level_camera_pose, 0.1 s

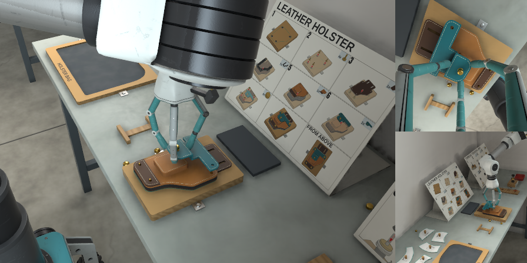R -47 628 684, -3 100 -2, -88 -4 -47, 45, tips 0 -31 199, 25 14 199, -25 13 199. Base. Camera 704, 0 64 76, 100 0 0
R488657421497600498412496453045t500500500i500500500m500500500 B500500500

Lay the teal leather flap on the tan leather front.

R488658421497600498412496453030t500511497i491490497m509492498
